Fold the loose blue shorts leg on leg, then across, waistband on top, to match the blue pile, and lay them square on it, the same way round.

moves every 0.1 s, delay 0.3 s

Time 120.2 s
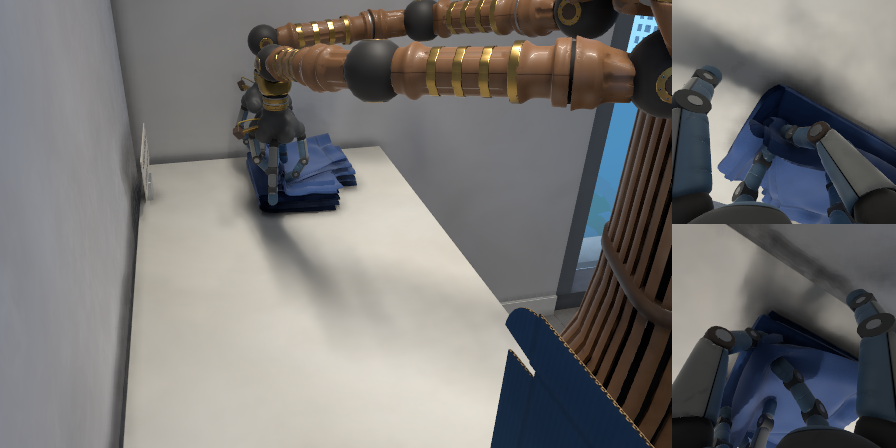C529 R456663659500600500600500496015t500455680i616500677m500490655r362500662e559581675 L467663608500600500400500504007t500506676i615500677m499480674r384500677e519571519

Rt500488497
Rt500491497
Rt500496497 Lt500490492
Rt500500498 Lt500510500
Rt500503498
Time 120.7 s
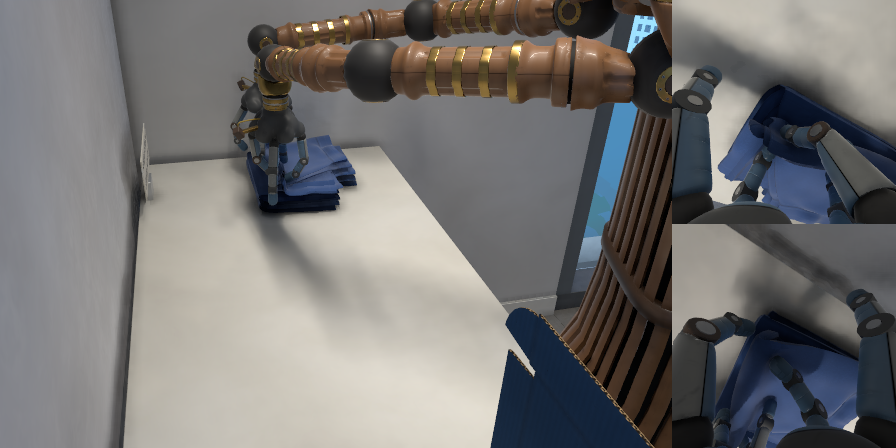C529 R456663659500600500600500496036t500432678i616500677m500488654r360500661e559581675 L467663608500600500400500504007t500506676i615500677m499480674r384500677e519571519

Rt500504498 Lt500510499
Rt500504498 Lt500511499
Rt500503498 Lt500513500
Rt500502499 Lt500516501
Lt500519502
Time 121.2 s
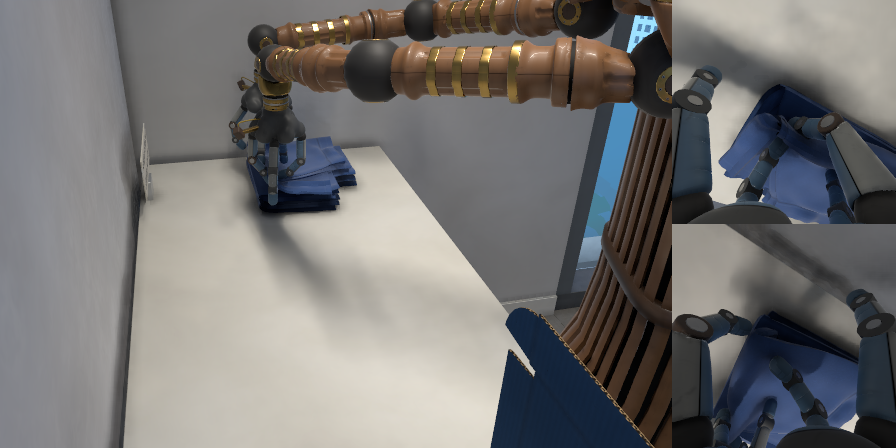C529 R456663659500600500600500496037t500431674i616500677m500488654r360500661e559581675 L467663608500600500400500504005t500523679i615500677m499498663r384500677e519571519

Lt500517501
Lt500514499
Lt500513498
Lt500512498
Lt500512497
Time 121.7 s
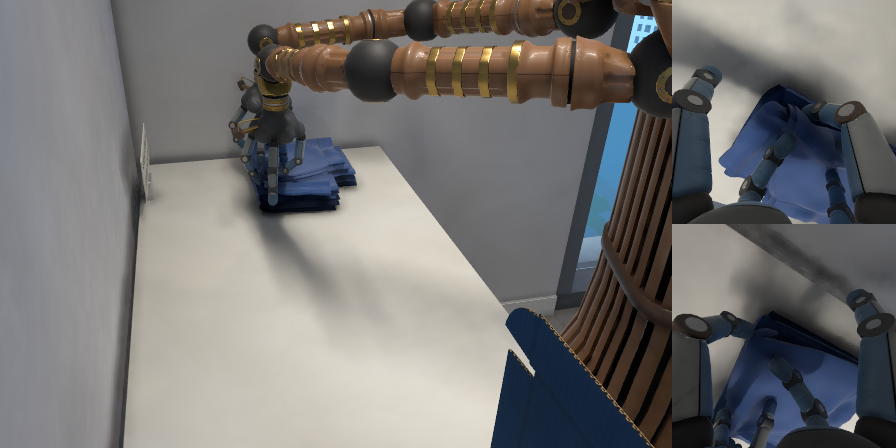C529 R456663659500600500600500496034t500434672i616500677m500488654r360500661e559581675 L467663608500600500400500504021t500549681i615500677m500509655r384500677e519571519

Lt500511497
R501496499 L501496498t500506498
R501493499 L501493498t500501498
R501489499e496494498 L502490498t500498498
R502487498e494492498 L502488498t500498498
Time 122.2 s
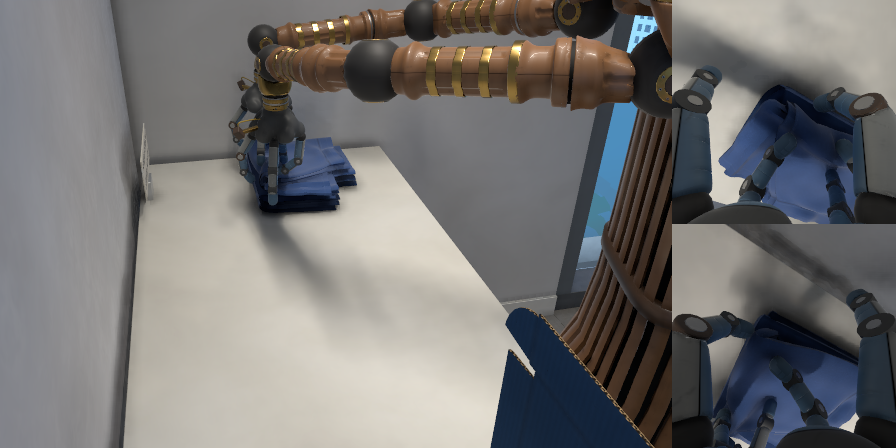C529 R456663659500600500600500496034t500434672i616500677m500488654r360500661e559581675 L467663608500600500400500504040t500569677i615500677m500509654r384500677e519571519

R502486497 L502486497t500497498
R502486498 L502484495t500497498
R502484497 L503483493
R502483496 L504483493t500499499
R502482495 L504482491
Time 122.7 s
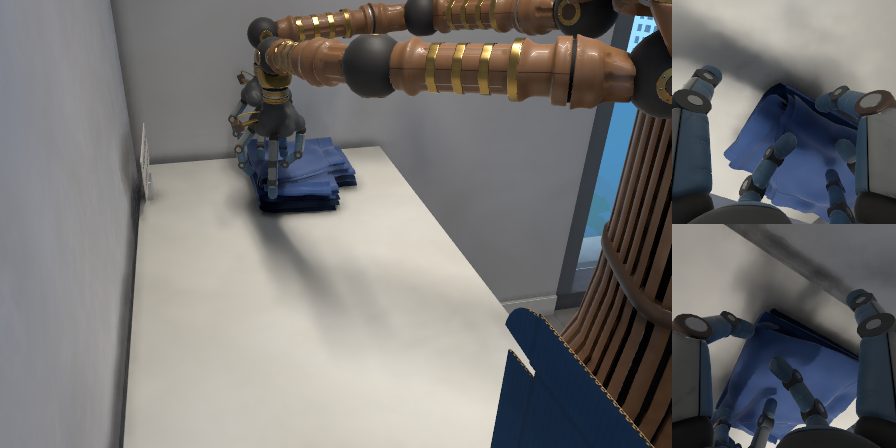C529 R456657658500600500600500496034t500434672i616500677m500488654r360500661e559577676 L467658607500600500400500504039t500568674i615500677m500509654r384500677e518568517

R503482495 L504481490
R504482494 L505481488
R504483493 L506481486
R504483492e496492498 L507481485
R504483492e496491498 L507482484
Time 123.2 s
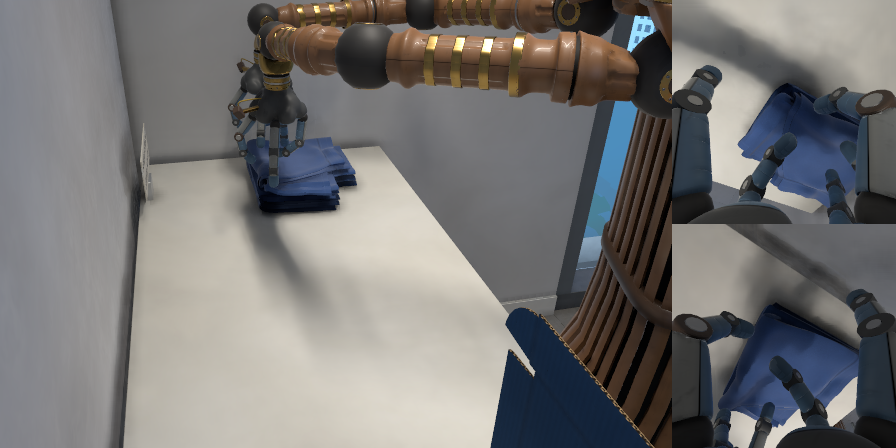C529 R457649657500600500600500496034t500434672i616500677m500488654r360500661e560574677 L468648604499600500400499504037t500566672i615500677m500509654r384500677e515562510

R505483492 L506482483
R505484491 L507484482
R505486491 L508485482
R505487491 L507485482
R504489491 L507487483
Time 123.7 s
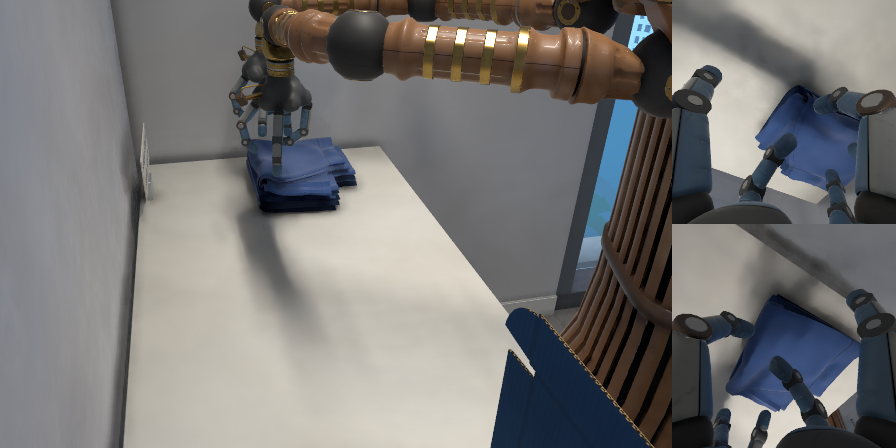C529 R459640653499600500600501496034t500434672i616500677m500488654r360500661e561569679 L471639596499600500400499504037t500566672i615500677m500509654r384500677e512555499

R504490492 L507488484
R504491493 L505490487e499500490
R503492494 L504492489e499502494
R502495496 L503496493
hold
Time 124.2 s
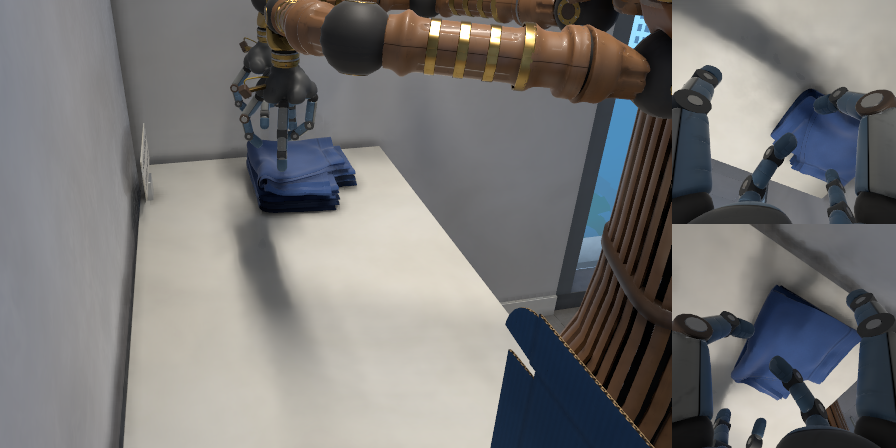C529 R460634649500600500600500496034t500434672i616500677m500488654r360500661e561567679 L475631587499600501400499504037t500566672i615500677m500509654r384500677e510550488

L502499499
hold
Lt500513504i494500502m500502502r505500502
Lt500525504i492500503m500487511r507500502
Lt500534499i482500506m500488510r518500506
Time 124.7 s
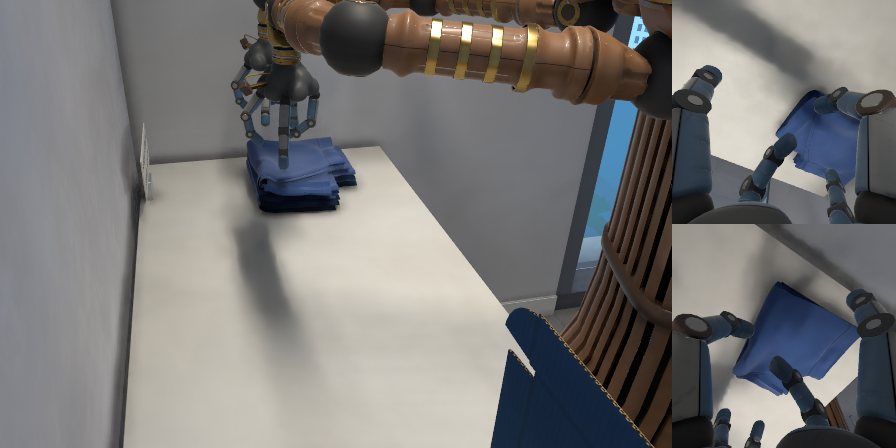C529 R461632647500600500600500496034t500434672i616500677m500488654r360500661e561566679 L476630584500600500400500504037t500566672i615500677m500509654r384500677e510549485

Lt500534495i482500505m500487511r518500506
Lt500533491i482500505m500486510r518500505
Lt500525492i485500503m500485509r514500503
Lt500517494i488500501m500485509r510500501
Lt500514494i492500500m500484508r508500500
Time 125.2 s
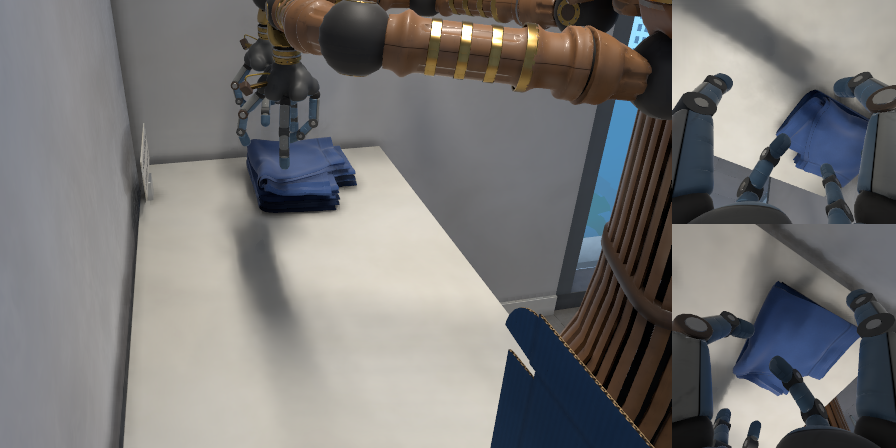C529 R461632647500600500600500496034t500434672i616500677m500488654r360500661e561566679 L476629584500600500400500504084t500602673i599500682m500498665r400500683e510549485

Lt500512494i493500500m500484507r507500500
Lt500511494i493500499m500483506r507500500
Li493500499m500483505r507500499
Li494500499m500483505r506500499
Li494500499m500482504r505500499
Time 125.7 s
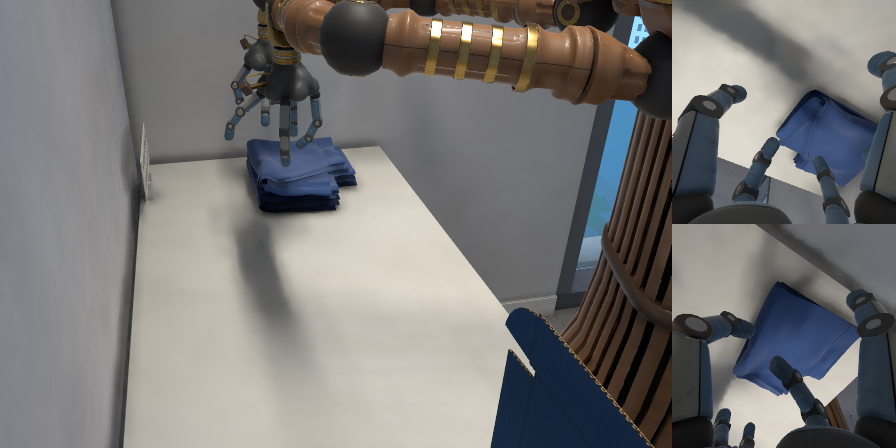C529 R461632647500600500600500496034t500434672i616500677m500488654r360500661e561566679 L476629584500600500400500504141t500635662i582500685m500475679r417500685e510549485

Rt500501503i530500481m500516511r494500497 Li494500499m500482503r506500499
R505497499t500498507m500564525 L501499501i494500498m500482502r506500499
R510494499t500492506m500582523r496500498e502498502 L501499503500499500500i495500498m500482501r506500498
R513492499t500486503m500567513e504495504 L502499505i495500498m500482500r505500498
R514492499i502500498m500541502 L503500507500499500500i495500498m500481500r505500498
